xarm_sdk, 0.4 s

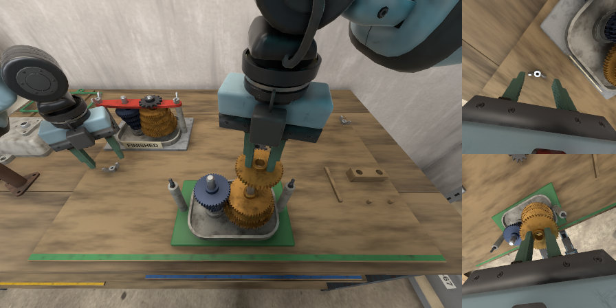R 391 -45 185, 0 0 -100, -25 -97 0, 23. L 500 313 61, 0 0 -100, 49 -87 0, 54. Base. Head 0 49. Camera 220 1 395, 66 0 -75, 0 -100 0
right.set_servo_cartesian([390.9, -44.9, 185.3, 179.8, -0.1, -14.6])
right.set_gripper_position(177)
left.set_servo_cartesian([500.0, 313.1, 61.1, -179.8, 0.2, 29.5])
left.set_gripper_position(417)
base.move(0.0, 0.0, 0.0)
head.move(-0.1, 48.7)

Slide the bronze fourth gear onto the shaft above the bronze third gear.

right.set_servo_cartesian([386.4, -35.5, 181.2, 180.0, 0.1, -14.6])
right.set_gripper_position(1)
left.set_servo_cartesian([500.0, 312.4, 61.3, -179.8, 0.2, 29.5])
